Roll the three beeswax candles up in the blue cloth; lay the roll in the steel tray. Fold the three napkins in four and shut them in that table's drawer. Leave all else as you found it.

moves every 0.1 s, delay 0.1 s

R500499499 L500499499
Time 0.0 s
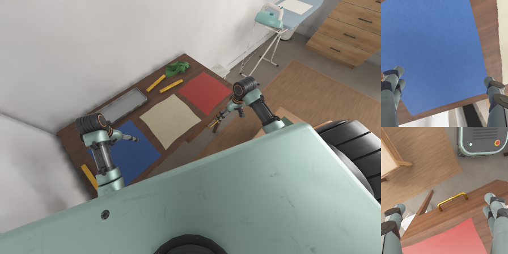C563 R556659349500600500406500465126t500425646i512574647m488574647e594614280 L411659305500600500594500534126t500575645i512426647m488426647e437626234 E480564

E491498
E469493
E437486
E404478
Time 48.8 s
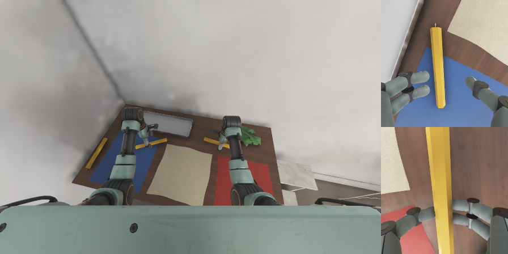C555 R546679342496600501535500594020t500479629i512517630m488517630e551625258 L439669344506600501519499402050t500537637i512470631m488471631e437624262 E500555

L499505500t500491492
L499505500500499502500t500499503m500503499
L499505500500498502500t500506505m500501500
L500505500500498501500t500501499
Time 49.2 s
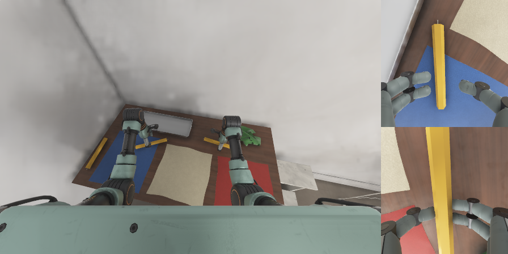C555 R546679342496600501535500594020t500479629i512517630m488517630e551625258 L439671344505600500521499402041t500531633i512473630m488473630e438624262 E500555

L500505500500498501500t500497495
L499505500t500495496
L499504500500498501500
L499505500t500498500
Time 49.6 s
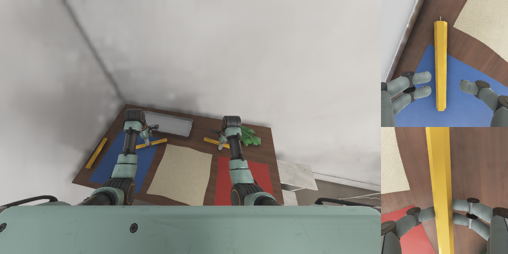C555 R546679342496600501535500594020t500479629i512517630m488517630e551625258 L438673345504600500524499403040t500530630i512473630m488473630e438624263 E500555

L500505500500499501500
L500504500500498502500
L500504500
L500505500500499501500
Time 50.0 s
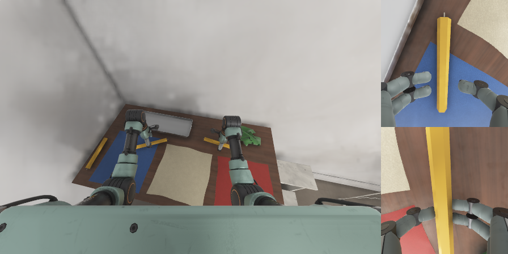C555 R546679342496600501535500594020t500479629i512517630m488517630e551625258 L437675346502600500527500404038t500528630i512473630m488473630e438624264 E500555

L499504500500499501500
Rm500497498 L500503499500498501500
L500503499
L500504499
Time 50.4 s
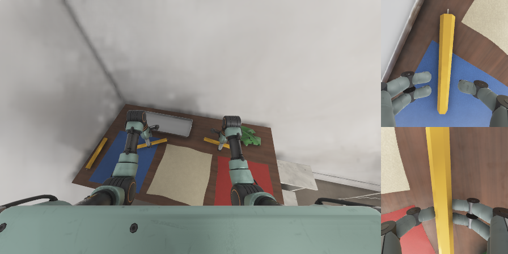C555 R546679342496600501535500594020t500479629i512517630m488517630e551625258 L437676346501600500529500404038t500528630i512473630m488473630e438623264 E500555

L500503499500499501500
L500502499
hold
L501500499
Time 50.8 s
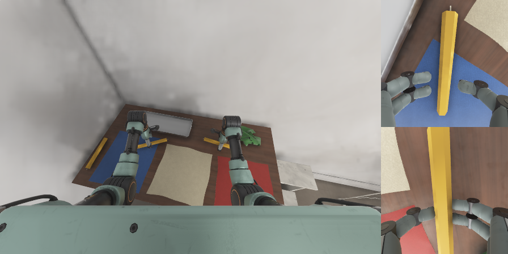C555 R546679342496600501535500594020t500479629i512517630m488516630e551625258 L436678347500600500530500405038t500528630i512473630m488473630e438623264 E500555

hold
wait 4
L501499498
hold
hold
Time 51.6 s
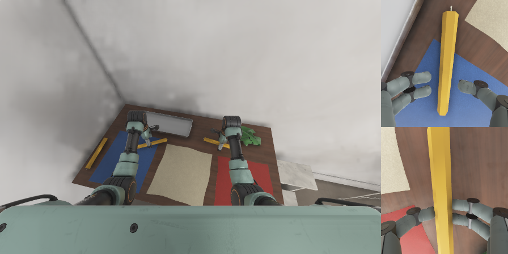C555 R546679342496600501535500594020t500479629i512517630m488516630e551625258 L436677347500600500530500405038t500528630i512473630m488473630e438623264 E500555

hold
L501502498
L502504498
Rm500498500 L502505498
L502505499
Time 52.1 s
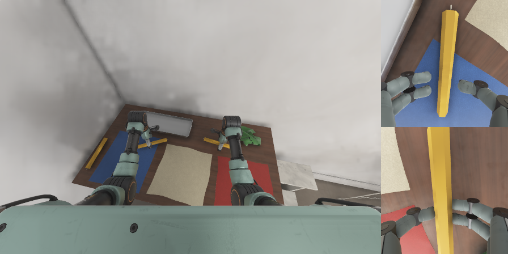C555 R546679342496600501535500594020t500479629i512517630m488517630e551625258 L436679347500600500530500405038t500528630i512473630m488473630e439623264 E500555

L502506499
L502505499
L502505498
L502505498
